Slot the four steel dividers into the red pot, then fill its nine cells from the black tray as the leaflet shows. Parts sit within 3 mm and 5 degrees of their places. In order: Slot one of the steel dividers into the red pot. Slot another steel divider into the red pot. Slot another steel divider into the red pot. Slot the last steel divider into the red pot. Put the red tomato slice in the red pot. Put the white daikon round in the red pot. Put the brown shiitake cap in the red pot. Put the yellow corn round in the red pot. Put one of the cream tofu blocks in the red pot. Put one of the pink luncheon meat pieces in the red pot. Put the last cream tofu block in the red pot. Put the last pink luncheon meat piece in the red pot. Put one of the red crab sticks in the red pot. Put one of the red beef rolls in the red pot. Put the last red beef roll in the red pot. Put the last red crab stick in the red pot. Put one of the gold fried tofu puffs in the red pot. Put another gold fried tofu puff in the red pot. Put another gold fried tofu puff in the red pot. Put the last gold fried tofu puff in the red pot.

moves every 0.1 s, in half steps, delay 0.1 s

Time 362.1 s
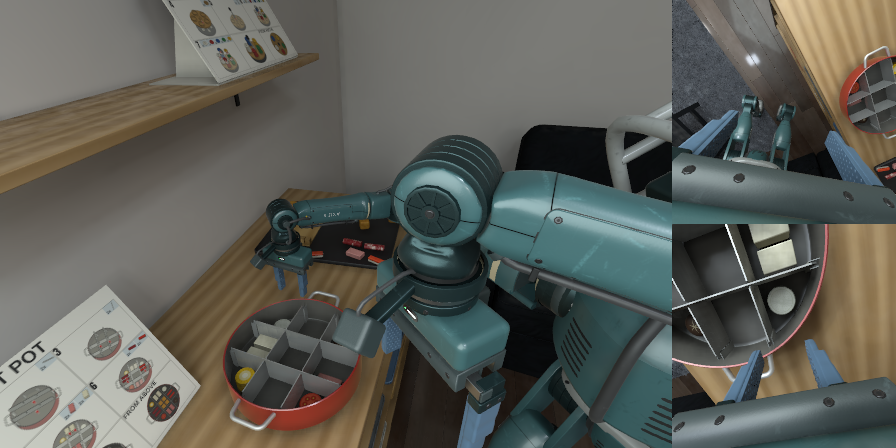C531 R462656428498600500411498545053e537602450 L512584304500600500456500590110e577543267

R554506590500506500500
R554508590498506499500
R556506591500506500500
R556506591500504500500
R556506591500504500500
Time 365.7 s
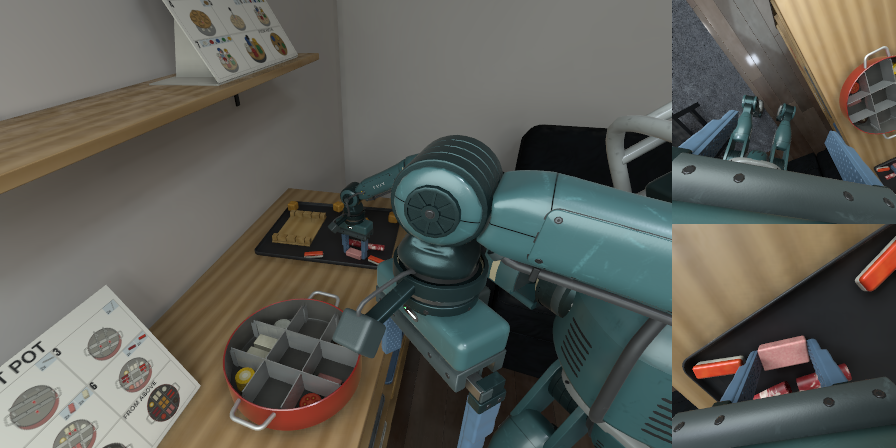C531 R500680491500600500417500556056e556587456 L512584303500600500456500590110e577542267

R500500500500500500497
hold
R500496500
R500476500
R500450500
R499428496
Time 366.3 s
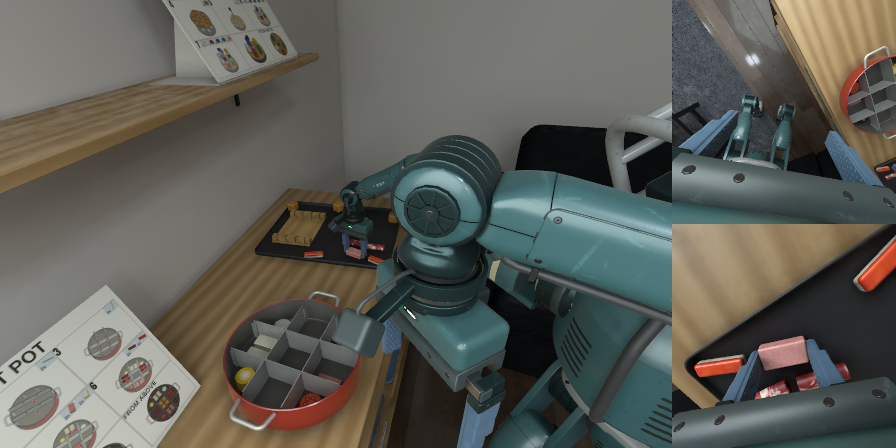C531 R500677491500600500417500556054e558585456 L512584304500600500456500590110e577542267

R499416489500498500500
R496424473
R493438458500498500500
R490454435500496500500e523470493
R488466416500496500500e522472492
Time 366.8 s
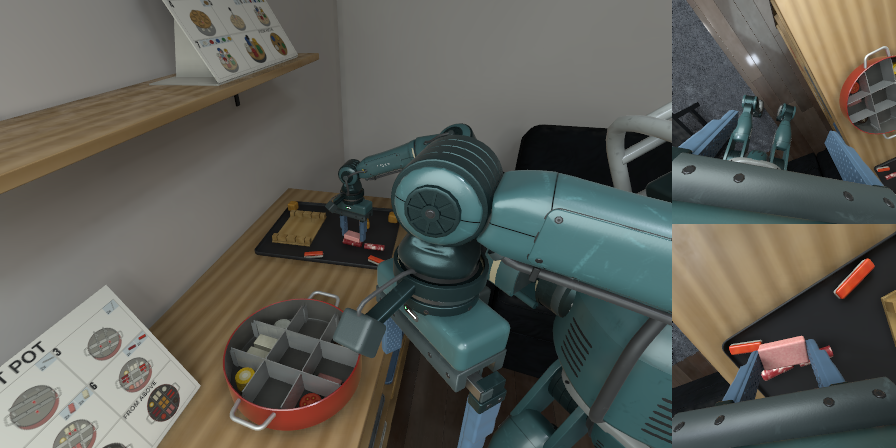C531 R499657484500600501417499555054e564575454 L512584304500600500456500590110e577543268

R486482404500496500500
R484494397500494500500
R483502395498494499500
R485504396498494499500
R485506396
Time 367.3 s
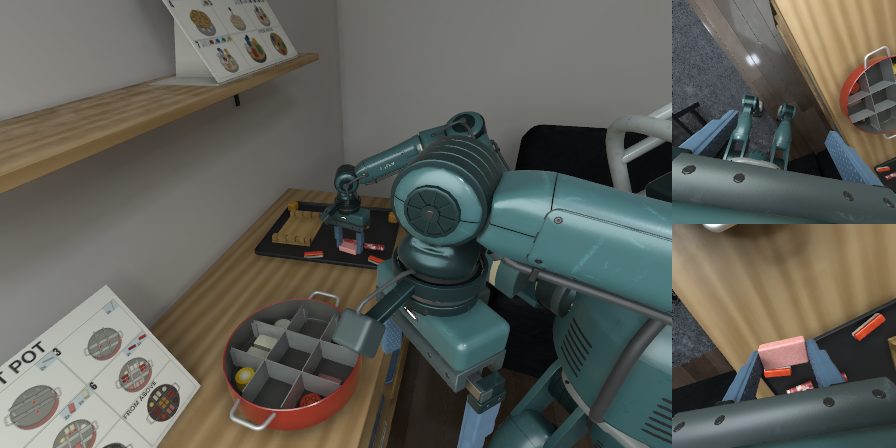C531 R495654458500600501414499551054e565570452 L512584303500600500456500590110e577542268

R485508396498496499500
R484508397500494500500
R485508396500494500500e468518502
R485506396497494501500
R485506396497494501500
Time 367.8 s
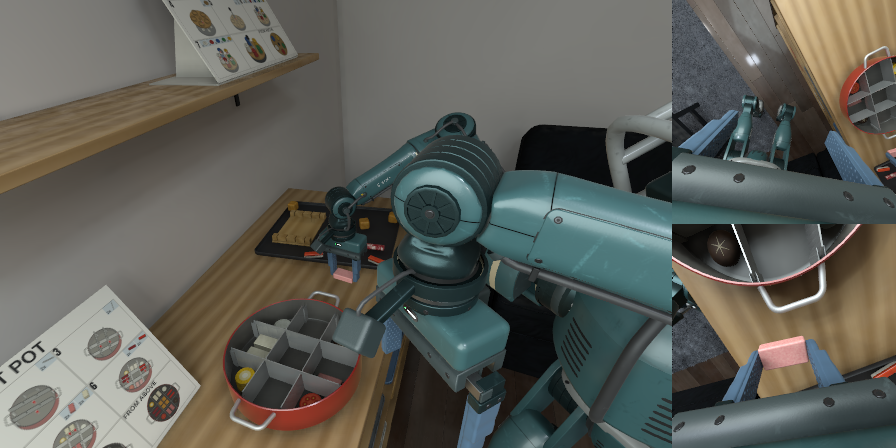C531 R491656429499600501412499547054e556572452 L512584303500600500456500590110e577542267

R485508396500496500500
R485508396500496500500
R485508394498494499500
R485508396498494499500
R486508403500496500500e430670483
